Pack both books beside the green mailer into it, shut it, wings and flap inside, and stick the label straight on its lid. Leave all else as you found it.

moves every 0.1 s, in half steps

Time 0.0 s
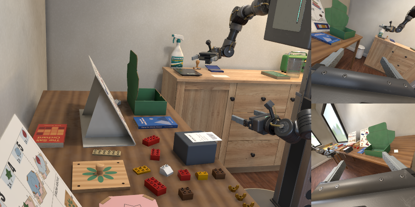C517 R577570713448507415415509552110e637504764 L602600555453507588588491548110e673544470

R500500500500500500481
R490492480504502496500 L496482480496498496500
R474480450508506488463 L492456448488496492500
R460468422514508480500 L488432418482494488500
R457466412518510476460 L487426408480494486500
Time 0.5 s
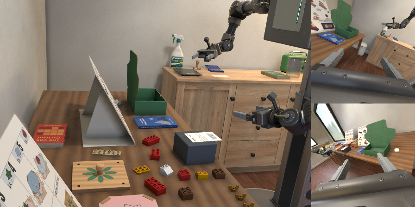C517 R572567706446514417418512555082e634496765 L600593547451515586586491550110e675534463

R459466412522510474473 L487426408480492486500
R462466414522510472469 L485424410478492484500
R462466416522510472500 L488424412474492482500
R462468418520510472492 L486426414472492482500
R460466416518508476500 L485424410472490480500
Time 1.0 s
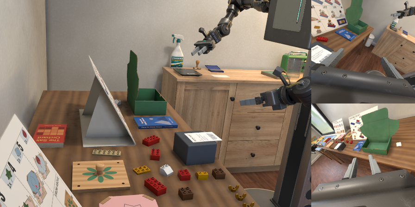C517 R562558683446541427427520566033e631484765 L597573523450541576580490559110e679507452

R459466414516506478500 L485424410472490480500
R459464414514506482500 L487424408472490480500
R459466416512506484500 L487426412474492482500
R468474438508504490500 L485426410478492486500
R482486468 L485424410482494488500
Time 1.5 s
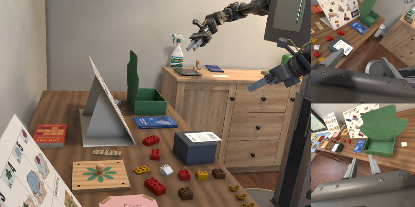C517 R552551665448554434433522571033e625500762 L593555501452562561574492567110e684486450

R496498492 L485424408484494490500
R504502498502500500500 L487422410486496490500
L492440432490496492500
L494468464
hold
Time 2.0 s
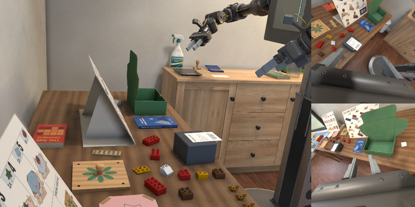C517 R553551664448555434433522571033e624502761 L591542486454570554571493570110e686480450

L498502500
hold
B501500499
B506500494
B516500485
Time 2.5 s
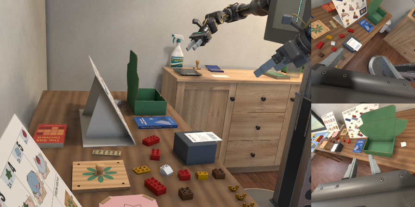C517 R552550665448555435433522571033e623502761 L589542486454570555572494569110e685480450

B527499473
R492504502 B538499462
L486504503 B546498455
B555497448
B561497440
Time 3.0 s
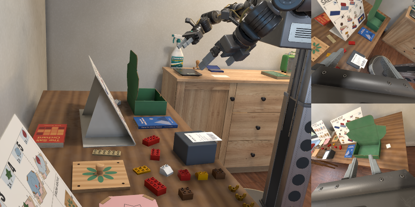C517 R539551682438555444446522581033e625502766 L548542500463570561582493557110e642480449

R501500504 B567496436
B569496434
B571495431
B572495431
L501498504 B570496433
